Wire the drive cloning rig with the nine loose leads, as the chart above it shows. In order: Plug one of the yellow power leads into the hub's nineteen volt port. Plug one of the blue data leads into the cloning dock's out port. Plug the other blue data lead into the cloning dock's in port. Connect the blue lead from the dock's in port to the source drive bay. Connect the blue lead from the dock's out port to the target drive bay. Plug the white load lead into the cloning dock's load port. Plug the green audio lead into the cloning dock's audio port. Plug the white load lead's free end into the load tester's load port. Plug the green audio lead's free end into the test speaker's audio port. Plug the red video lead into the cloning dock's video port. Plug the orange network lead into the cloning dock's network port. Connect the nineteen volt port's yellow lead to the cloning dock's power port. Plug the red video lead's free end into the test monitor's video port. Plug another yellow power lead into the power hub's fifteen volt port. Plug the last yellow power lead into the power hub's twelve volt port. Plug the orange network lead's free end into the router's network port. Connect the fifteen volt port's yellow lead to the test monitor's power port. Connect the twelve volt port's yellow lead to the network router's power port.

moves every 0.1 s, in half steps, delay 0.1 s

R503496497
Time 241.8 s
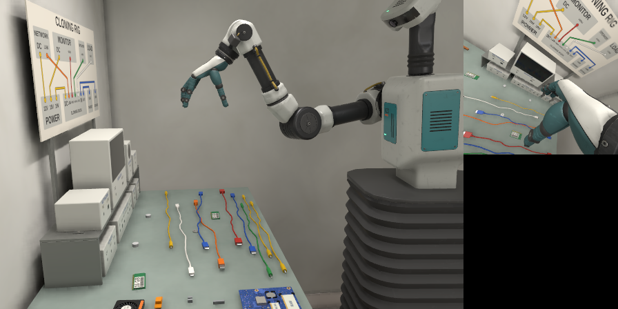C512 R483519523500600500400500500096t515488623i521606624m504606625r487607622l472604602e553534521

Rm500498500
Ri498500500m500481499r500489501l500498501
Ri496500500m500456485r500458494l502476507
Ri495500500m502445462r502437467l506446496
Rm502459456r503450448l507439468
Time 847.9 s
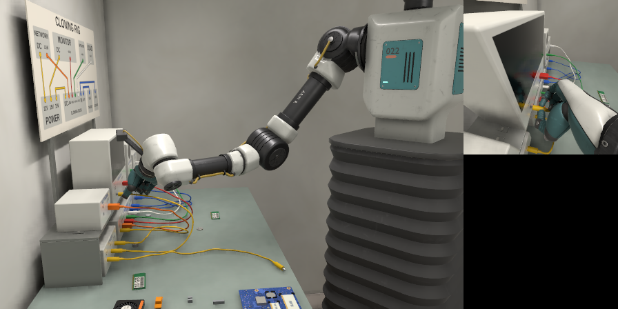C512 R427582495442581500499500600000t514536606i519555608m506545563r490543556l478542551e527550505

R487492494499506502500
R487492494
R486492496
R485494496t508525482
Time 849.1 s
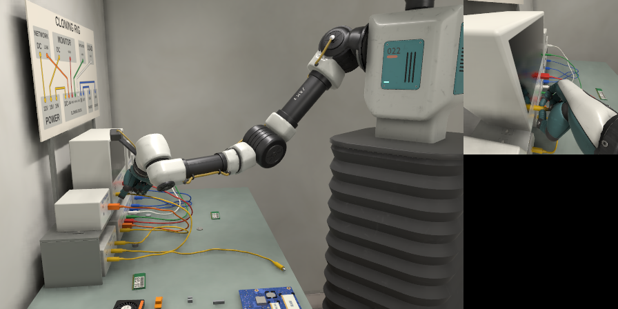C512 R425582495442581502504500600000t512537605i518556609m507545562r490543556l478542551e524547501

R503494497t507518490i504482486m500500503r500499502l500499501
Rt506504498i501497494m500499506r500498506l501499503
Rt505493501i499508498m500497509l501498507
Rt504490502i498510498m500499508r500499508l501498506
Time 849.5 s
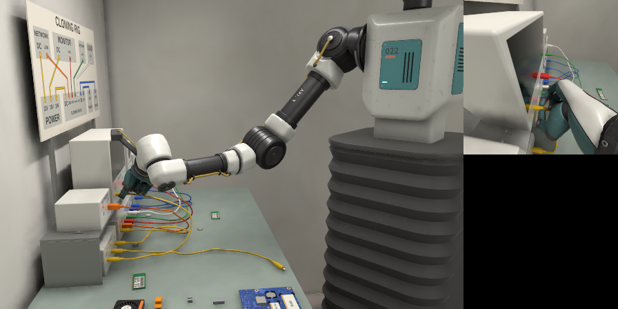C512 R425582495441581502504500600000t515537606i518557608m507544567r490541560l478541553e525548501

Rt502489503i499510500
Rt500496500i499504500m500501503r500499503l500499502
Rr500500501l500500502
Ri500499500
hold
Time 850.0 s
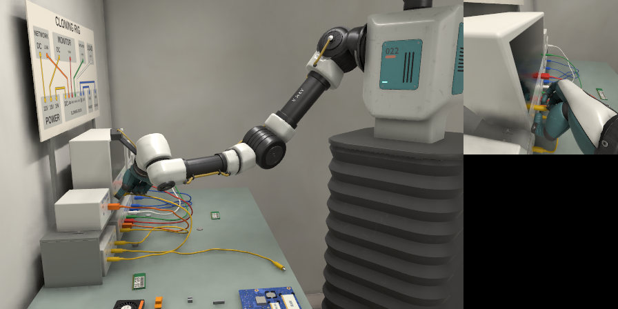C512 R425581495441581502504500600012t518528607i517567607m507543574r490540566l478539559e525548501

hold
R513486501i500499500
R527476503
R543478506501500498500
R560486508501500494500
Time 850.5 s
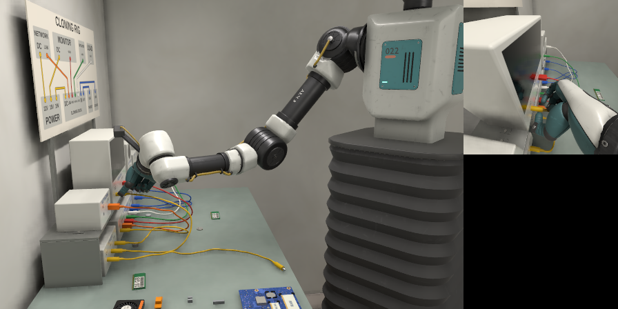C512 R428579495441581502504501600011t517528606i517566607m507543574r490540566l478539560e526549503

R583496510500498489500
R605502510501494487500
R625510503502480490500
R633514494501466494500
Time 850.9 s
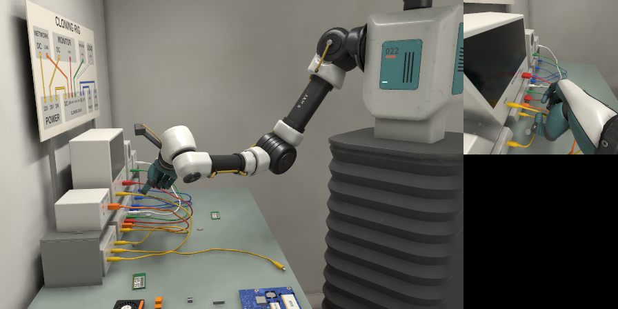C512 R444579497446584501501500600011t517528606i517566607m507543574r490540566l478539560e534554511

R629520484500450496500t500501500
R619522477501440498500
R601526472500434500500
R588524468500434500500
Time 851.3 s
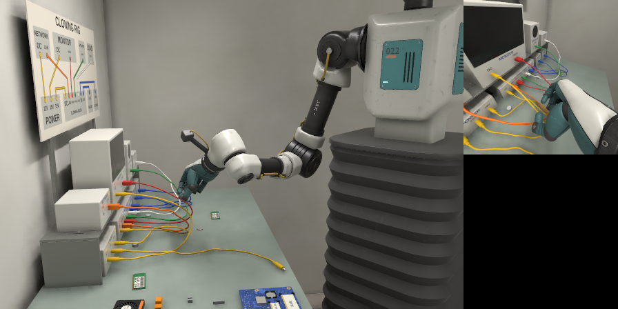C512 R468583493451586484467499595011t517529606i517566607m507543574r490540566l478539560e556561526

R576524465500434500500
R571524465500434500500
R571526465500432500500
R571526465498432499500
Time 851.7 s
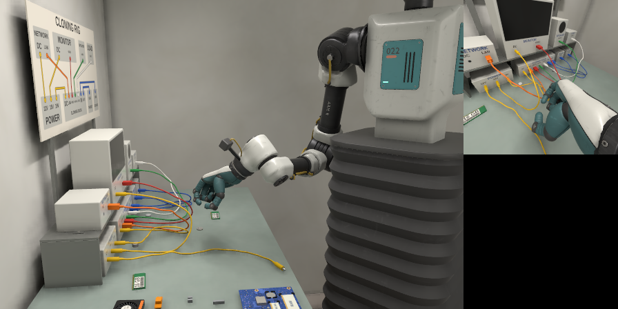C512 R484588486463586465430499571010t517529606i517566607m507543574r490540566l478539560e576560538

R572526464498432499500
R572526464498432499500
R572524464500434500500
R570524463500434500500
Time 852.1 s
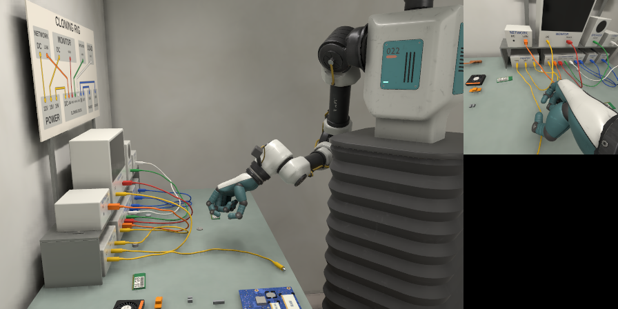C512 R499594479483586452406500533010t517529606i517566607m507543574r490540566l478539560e588554549

R570526463498432499500
R570526463498432499500
R570528463498432499500
R570532463500434500500
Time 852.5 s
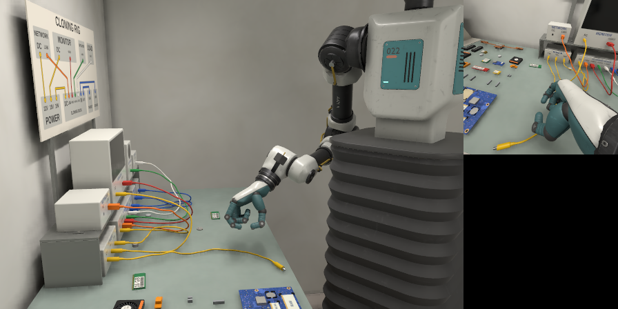C512 R513599473505586449401499490010t517529606i517566607m507543574r490540566l478539560e593549554

R567542466500440500500
R561552470498448499500
R545550476499462497500
R531540483501474498500
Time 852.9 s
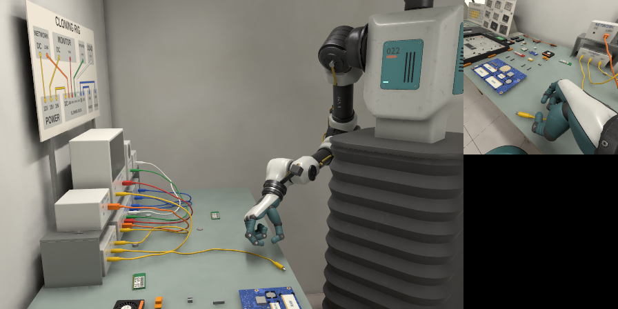C512 R527607467523586454411499454010t517529606i517566607m507543574r490540566l478539560e595549554

R515524491501486498500
R506510496
hold
hold
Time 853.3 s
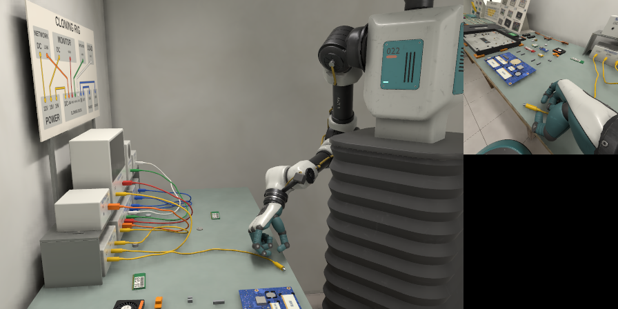C512 R530612466527586456416499446010t517529606i517566607m507543574r490540566l478539560e594550553

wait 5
R498500495
hold
hold
hold
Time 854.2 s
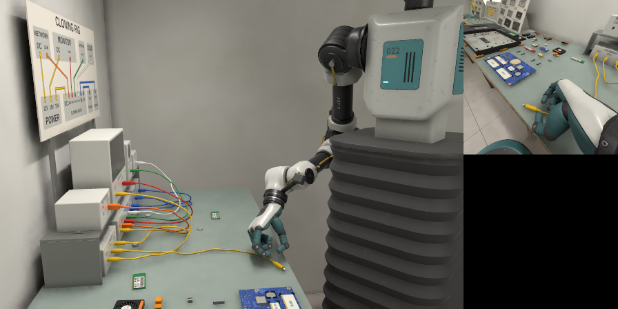C512 R529612466528586456416499446010t517529606i517566607m507543574r490540566l478539560e593551553

R502504490
R505508483
R508512477
R508514477502500501500
R505516483
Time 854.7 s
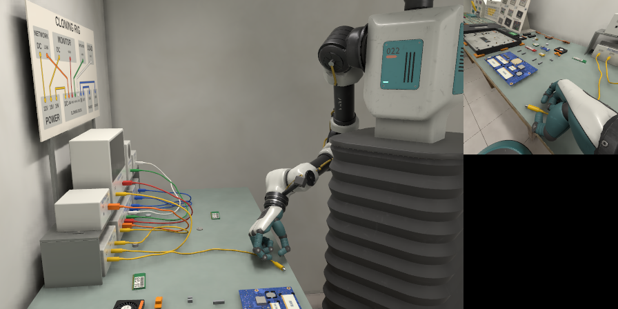C512 R530614463528585456416499446010t517529606i517566607m507543574r490540566l478539560e595552549

R503514488
R503514493
R502512494
R502508496
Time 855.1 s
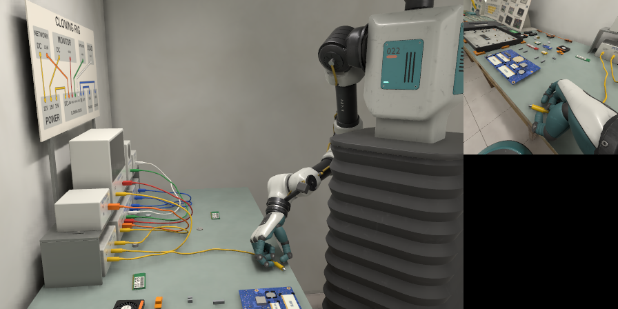C512 R531617461527586457416500446010t517529606i517566607m507543574r490540566l478539560e597554545

hold
Rt500504500i501495500
hold
Rt500504500
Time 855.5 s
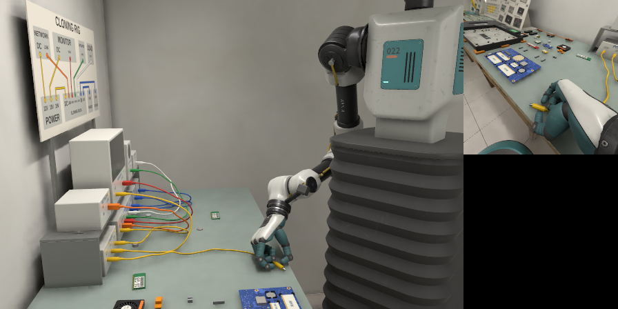C512 R531618461527586457416500446010t518529606i518565607m507543574r490540566l478539560e597554544

Ri500495500
Rt499503500
Ri500495500
Rt500503500i501495500
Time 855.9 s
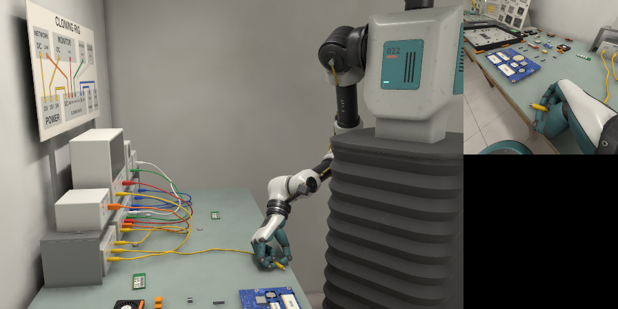C512 R531618461527586457416500446003t518533606i518558608m507543574r490540566l478539560e597555544

Rt500504500i501495500
Rt500501499i500499499
Rt500504497i501496497m500500498r500500498l501500498
Rt500508496i501493495m500500497r500500497
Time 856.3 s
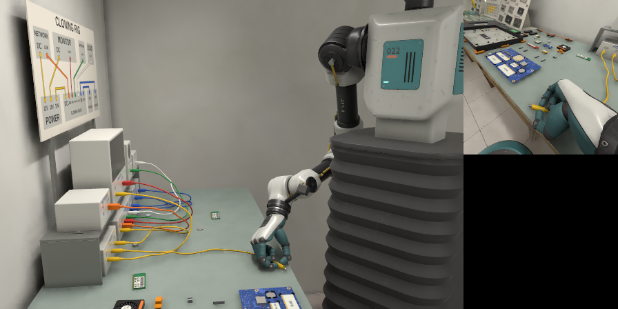C512 R531618461527586457416500446001t518534607i519555608m507543574r490540566l478539560e597554544

Rt500509496m500500497r500500497l501500497
Rt500505498i501495498m500500497r500500497
Ri501494497m500500497r500500497l501500497
Rt500502499i501497499m500500497r500500497
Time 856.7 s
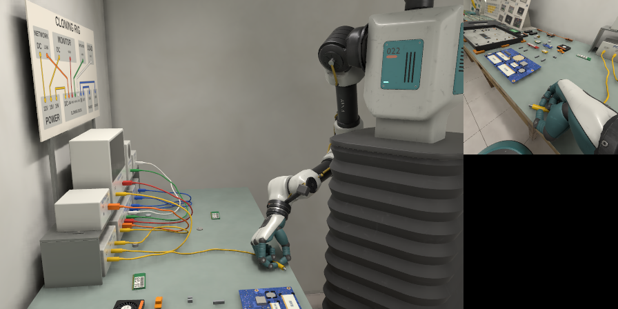C512 R531618461527586457416500446000t518535606i519555607m507543570r490540562l479539557e597555544

Rm500500497r500500497l500501498
Rt500503498i501496498m500500497r500501497l500500498
Rt500502499i500497498m500500497l500500498
R501494498m500500497r500501498l500501498
R499482497m500501498r500501498
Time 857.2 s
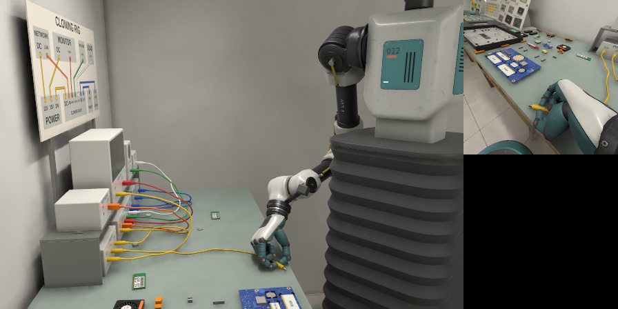C512 R531618461527586457416500446000t518535606i519555607m507543565r490541558l479540553e597554544

R493472501500504500500t500504498i501495498m500501498l500501499
R482468506500510500500m500501499r500501499l500501499
R465468515500520500500
R443462526500532500500
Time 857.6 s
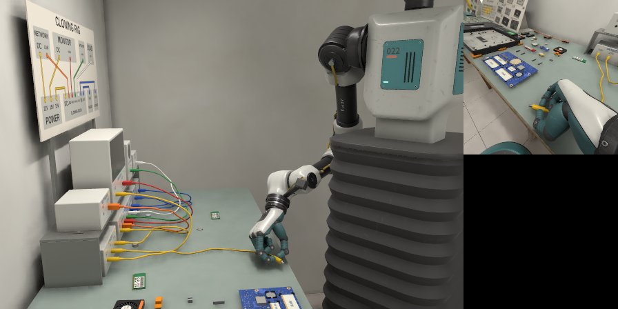C512 R529613462525586455414500450000t518535606i519555608m507544563r490542557l478541551e597554546

R422454534500544500500r499501499
R409448535499550502500t500505498i501494497
R402446530498554504500t500506498i501493497
R402446521500556504500t500507497i501492496
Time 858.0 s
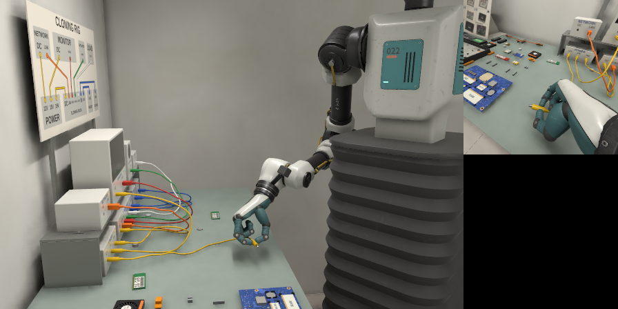C512 R513605469512586450403499476000t518535606i519555608m507545563r490543556l478542551e591552552

R403446513501558503500t501509496i502492495
R403446508501558503500t501510495i502491494
R402446506501558503500t501511494i502490493
R402446506501558503500
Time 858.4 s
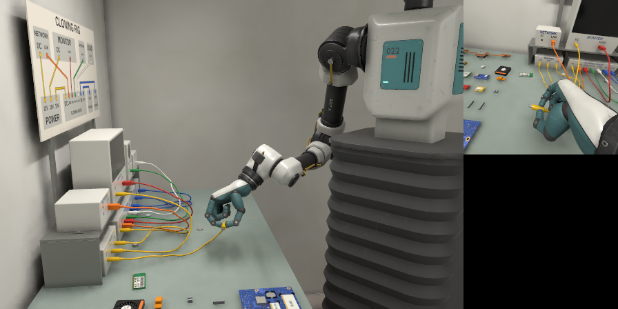C512 R494595472491586449401498513000t518535606i519555608m507545563r490543556l478542551e581554550

R403448502501558503500
R409454500503558503500
R417462495503556503500
R427470488504556502500
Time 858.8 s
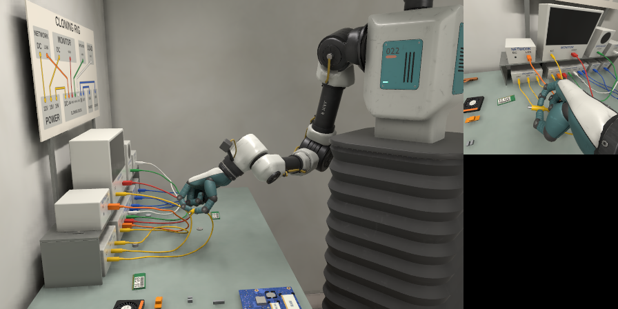C512 R475586473472585456413496549000t517534607i523555608m507545563r490543556l478542551e569560538

R434478481504558502500
R445486472504558502500
R451494466504558502500
R457498464504558502500
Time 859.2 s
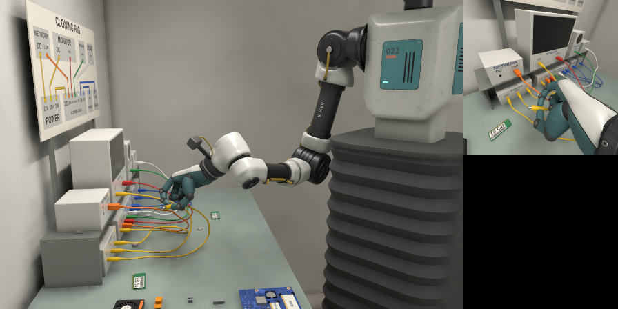C512 R462582470457586471437495578000t517534607i523555608m507545563r490543556l478542551e560564515

R457500462502556501500t503508495i498492495m500501499
R459500463502554501500t503505497i497495497
R455498468503546499500
R449496472503536499500t501506498
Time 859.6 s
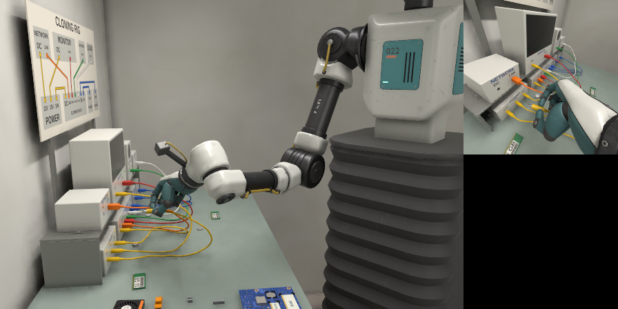C512 R453583464449586490470493595001t519534606i520555608m507545562r490543556l478542551e550560493

R445494476503526497500t500505498i500496498
R444494483502518494500
R448492489501510494500t501506497i501495497
R456492492500506496500t501507496i501494496
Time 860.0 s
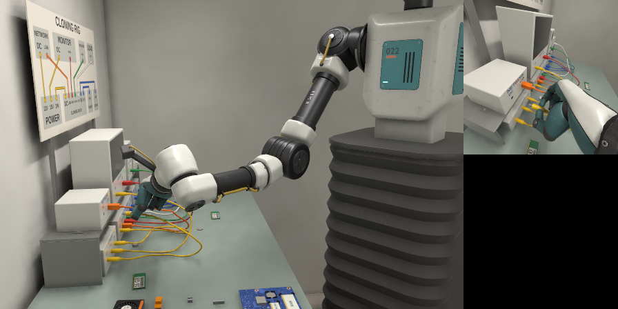C512 R442583460451587501487492599001t519535606i519555608m507545562r490543556l478542551e537550479

R467492495t501508496i502493495
R486494496501500498500t501505498i501496497
hold
hold
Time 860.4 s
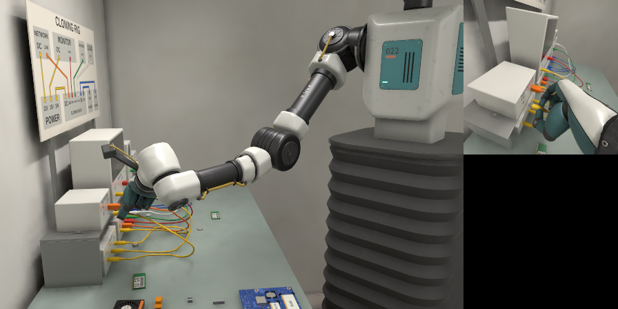C512 R436582459452588502488491599001t519535606i519555608m507545562r490543556l478542551e530544475

hold
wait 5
R504494502
hold
R504494502
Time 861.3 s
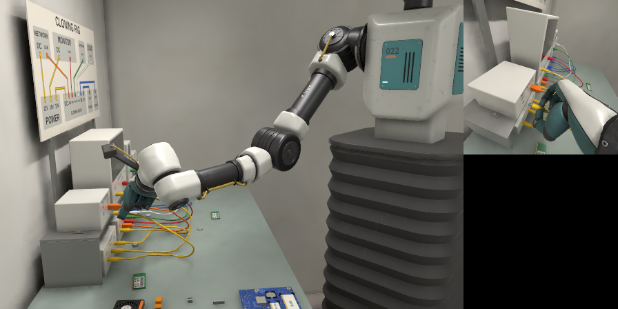C512 R436582459453588502488492599000t519535606i519555608m507545562r490543556l478542551e530544475

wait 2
R502496501
R498498499t500504498i501495498
R496498500
R494500499501500498500
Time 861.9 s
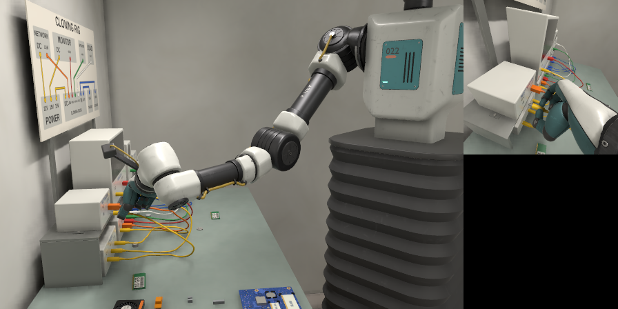C512 R436582459453588502488492599001t519535606i519555608m507545562r490543556l478542551e530544475

R494500499
R494498499
R494498499
R494496499
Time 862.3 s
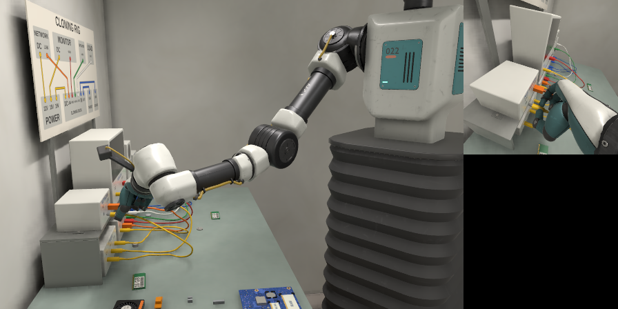C512 R434583459453588502488491599001t519535606i519555608m507545562r490543556l478542551e529542474

R494496499
R494496499
R496496500
R498496499498500499500
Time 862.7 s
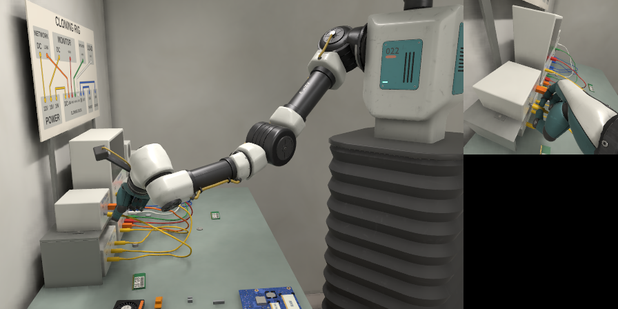C512 R432583459454589502488491599001t519535606i519555608m507545562r490543556l478542551e527540473

Rt500506498i501494497
Rt500507497i501493496
Rt500508497i501492495
Rt501509496i502490494
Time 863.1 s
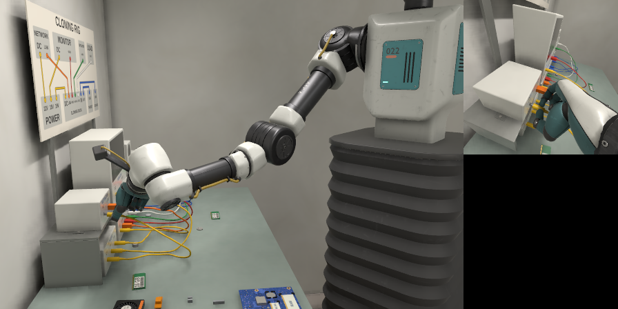C512 R432583459454589501488492599000t518535606i519555608m507545562r490543556l478542551e527540473

R500494500501500503500t501510495i502489493
R500492500501500507500
R499490497500500511500
R500490496499498513500t502510495
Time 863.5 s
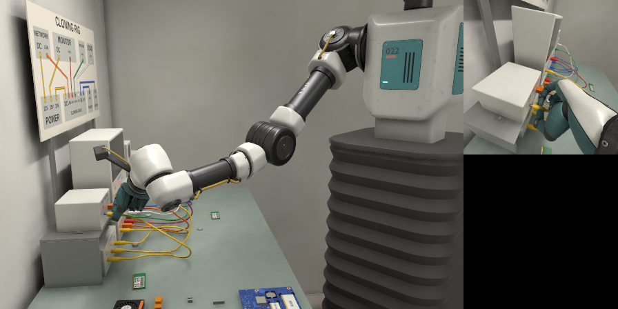C512 R432583459452588502488491599000t517535606i523555609m507545562r490543556l478542551e527540473

R501490494499498513500
R500490496499498513500
R500492496499498513500
R500492496499498513500
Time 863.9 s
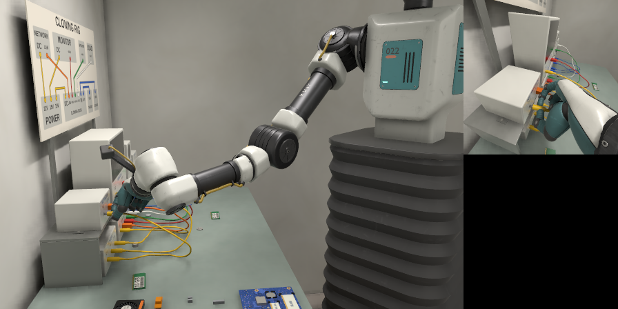C512 R432582459445584501489491599000t517535606i523555609m507545562r490543556l478542551e529542475

R500492496t504510495i499488491
hold
hold
Ri502489493
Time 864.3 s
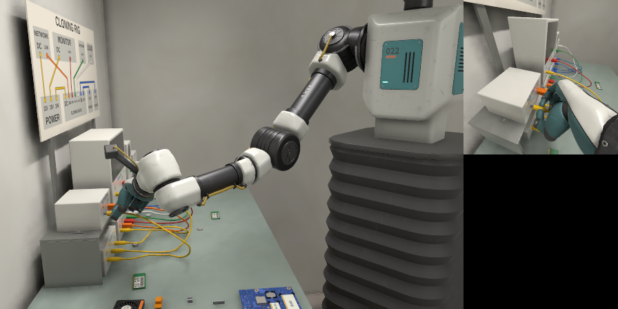C512 R431582458442581501488491599000t518535606i519555608m507545562r490543556l478542551e530544475

hold
hold
R500494496t502512494i498485489m500500501
R499496493499504502500t504520488i498481484m500499501r500500501
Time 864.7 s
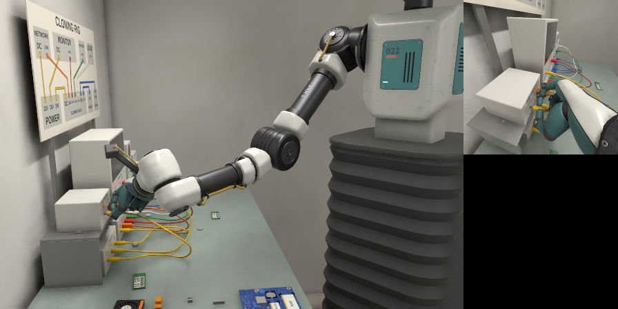C512 R431582459442581501488491599000t518535606i525554608m507545562r490543556l478542551e530544475

R499496493499508502500t505523485i500479481
R497494497499512502500t504520487i502483487m500500499r500501499
R498494499500512500500t501517489i502490496l500501499
R498494499500512500500t500519488i502488494
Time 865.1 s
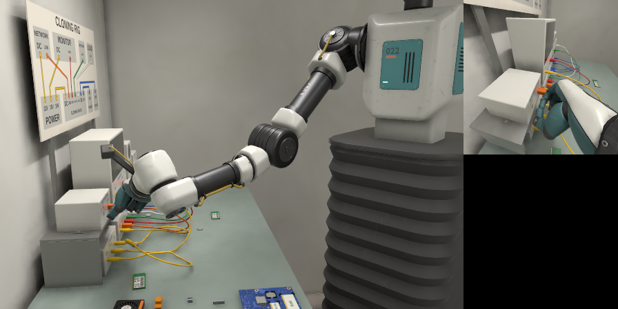C512 R430581458441581503494491599000t520538606i520548603m507545563r490543556l478542551e528541473

R501496498500510500500t501521486i503486491
Rt502522484i504482486l501500500
Rt503523483i504480484m500500501
Ri505480484
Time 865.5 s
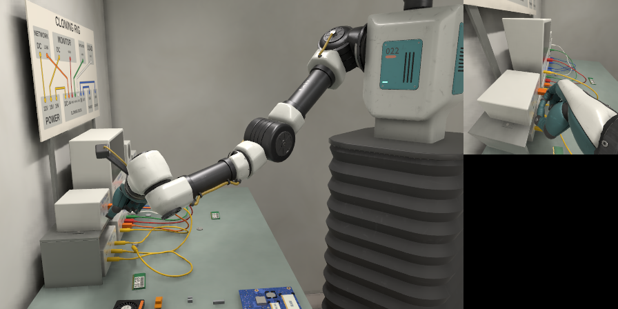C512 R430581458441581507500491600000t518541605i520549606m507545562r490543555l478542550e526537470

Rt503521485i504483486m500500499
R512496503t502517488i503487489m499500500l500499500
R524496504498498499500t501504495i501500496m500499505r500499502l501498503
R543498506495496496500t500490501i499514501m500499509r500496506l501498506
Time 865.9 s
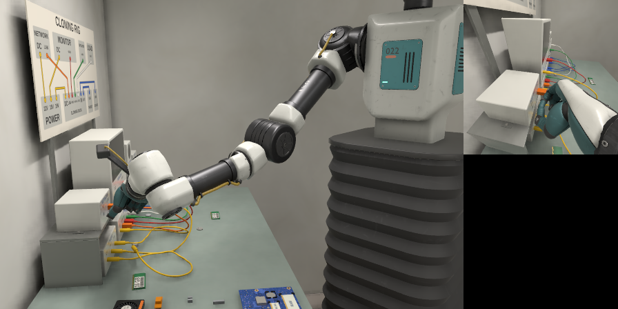C512 R431581458442581507499491600000t518541605i520549606m506545562r490543555l478542550e526538470

R559500506493494495500t499485502i498518503m500499507r500498506l501498506
R571508507492494492500t499486502m500500506r500499504
R580516506492496492500t499493500m500500505r500500502
R576522506494498493500i499501500r500500502l500500502
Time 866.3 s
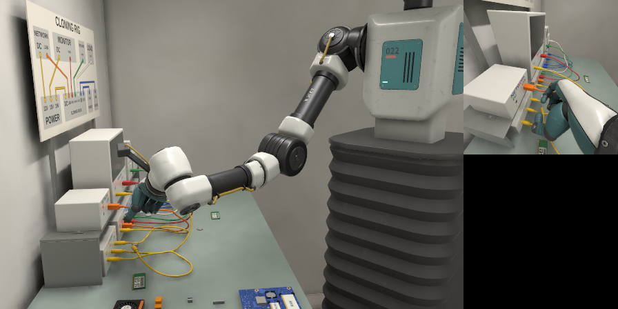C512 R442583459445583501495496600013t517527606i518567608m506544572r490541562l479539557e535548476

R566526502496500494500t500501500r500500502
R551524502495500496500r500500502l500500502
R539518501497500497500i500499500r500500502
R523510501r500500502
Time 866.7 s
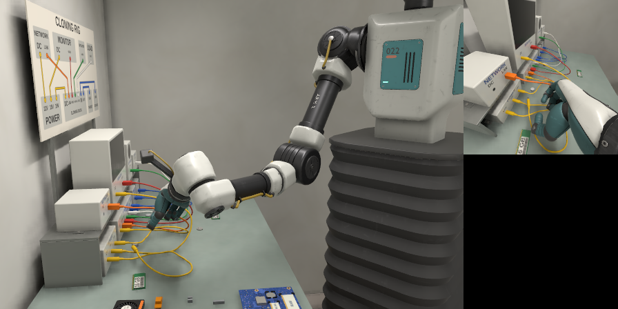C512 R454588460448585497495500600013t517527606i517567608m507544575r490540564l478539559e544555481

Rt500501500i500499500
hold
Rt500501500i500499499
hold
Ri500499500
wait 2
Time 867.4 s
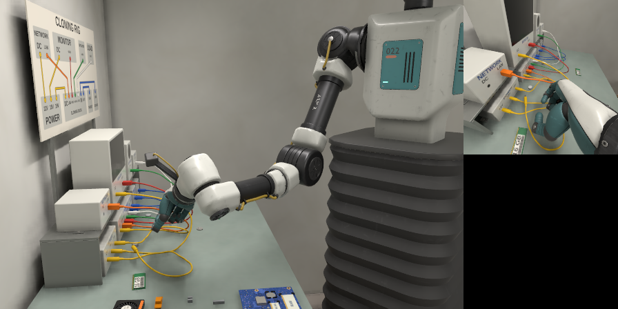C512 R456589460448586497495500600011t517529606i517565608m507544575r490540566l478539559e547556481

hold
R503496503 B501501500
R502496505 B502502500
R502498505 B502503500
R502498505 B502503499
R501496509 B503504499
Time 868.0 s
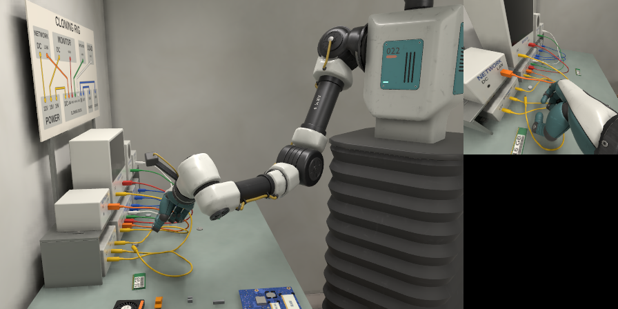C512 R456589460448586497495500600011t517529606i517565608m507544575r490540566l478539559e547556481

R499496513 B504505499
R499496513 B504506499
R501496513 B505506499
R502496516 B505507499
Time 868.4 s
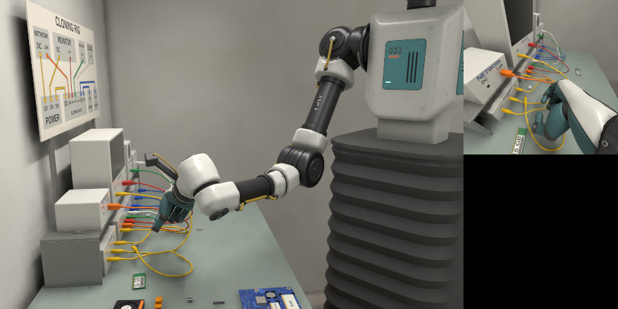C512 R456589460448586498495500600011t517529606i517565608m507544575r490540566l478539559e547557481

R499498517 B506507499
R498498519 B506508499
R498496519 B507509499
R499496522 B507509499
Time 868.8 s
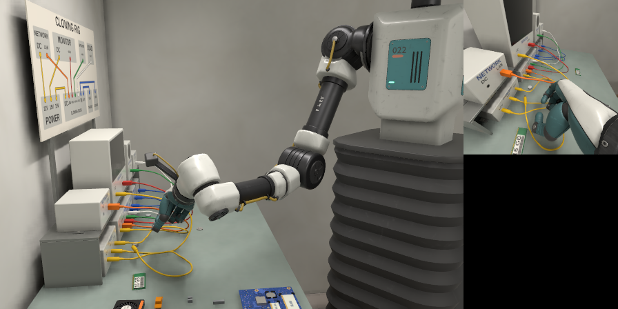C512 R456590460448586498495500600011t517529606i517565608m507544575r490540566l478539559e547557480

R501496522500498500500 B507509499
R499498523 B508510499
R498496525 B509511498
R498496525 B509512498
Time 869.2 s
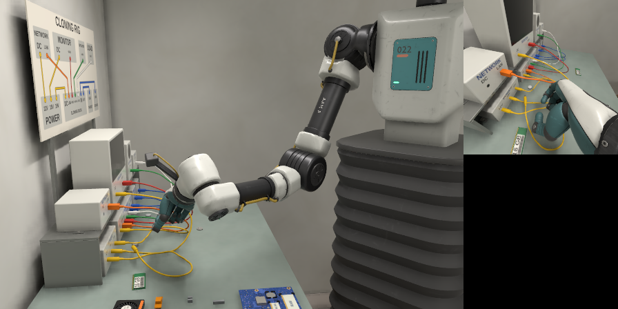C512 R456590460448586497495500600011t517529606i517565608m507544575r490540566l478539559e548558479

R498496525 B509512498
R498496530 B509512499
R498496530 B509512498
R497498532 B510513498
